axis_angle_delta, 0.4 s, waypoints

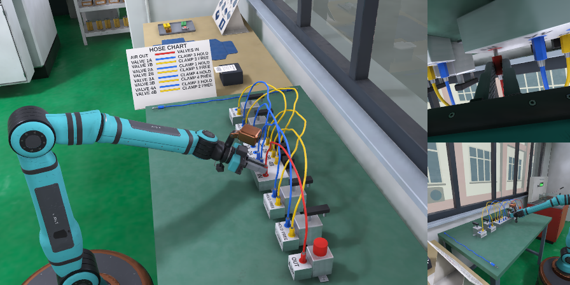R 636 401 76, 88 21 -43, -23 97 0, 13. Base. Camera 939 -778 1001, -31 77 -55, 94 34 -7

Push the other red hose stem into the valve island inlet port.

position: 0.0 -0.1 -3.0; rotation: -0.51 0.86 -0.01 0.8; gripper: 0.0
base: 0.0 0.0 0.0
